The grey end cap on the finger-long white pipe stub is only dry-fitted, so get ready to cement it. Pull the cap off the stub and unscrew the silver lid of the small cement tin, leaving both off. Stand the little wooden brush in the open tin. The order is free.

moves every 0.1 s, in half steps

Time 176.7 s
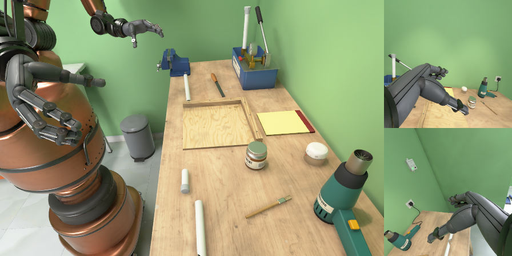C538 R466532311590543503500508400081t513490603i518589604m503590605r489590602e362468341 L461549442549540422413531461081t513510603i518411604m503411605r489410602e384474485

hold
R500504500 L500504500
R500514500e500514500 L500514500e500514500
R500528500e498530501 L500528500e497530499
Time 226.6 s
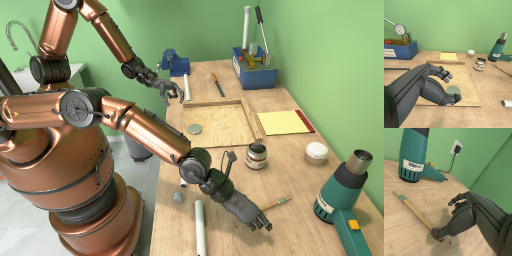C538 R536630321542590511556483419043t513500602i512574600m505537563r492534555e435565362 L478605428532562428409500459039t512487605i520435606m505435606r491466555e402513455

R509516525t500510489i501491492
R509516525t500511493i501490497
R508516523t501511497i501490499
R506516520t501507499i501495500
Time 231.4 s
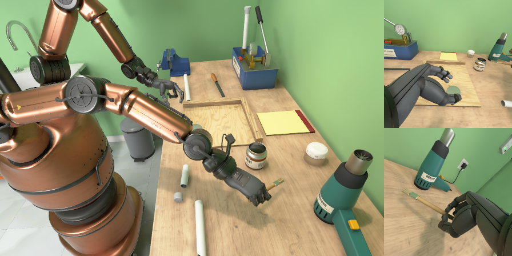C538 R539622331538592500566473430002t515527590i516546592m505536556r492535550e435560371 L478605428532562428409500459039t512487605i520435606m505435606r491466555e402513455

R500446519471478507500
R500446522471478507500
R501446523472478508500
R502446525472480508500
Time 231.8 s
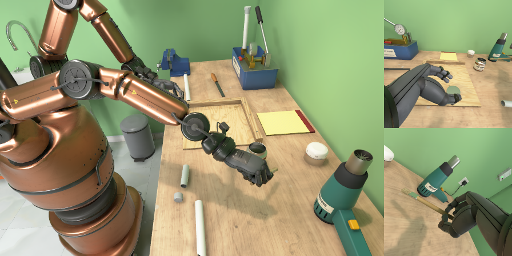C538 R539611334534593486578464449002t514527590i516546592m505536556r492535550e433553375 L478605428532562428409500459039t512487605i520435606m505435606r491466555e402513455

R503446527472480508500
R502446529472478508500
R502450532474478507500
R502454532473478506500
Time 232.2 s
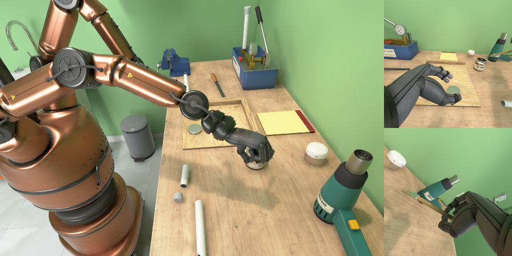C538 R539599340531591472587461470002t514527590i516546592m505536556r492535550e430546378 L478605428532562428409500459039t512487605i520435606m505435606r491466555e402513455

R501456535471478507500
R502462537472478508500
R500470538472480508500
R501478539471480507500
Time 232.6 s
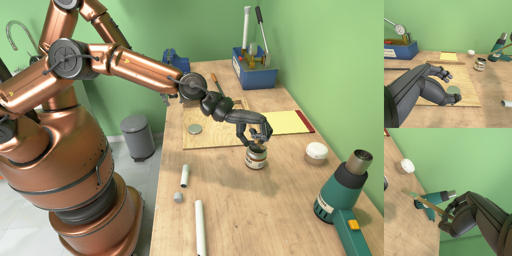C538 R540590348532584457592462495002t514527590i516546592m505536556r492535550e428542382 L478605428532562428409500459039t512487605i520435606m505435606r491466555e402513455

R501482542471478507500
R500484545472478508500
R499486543474478507500
R497490544474478507500
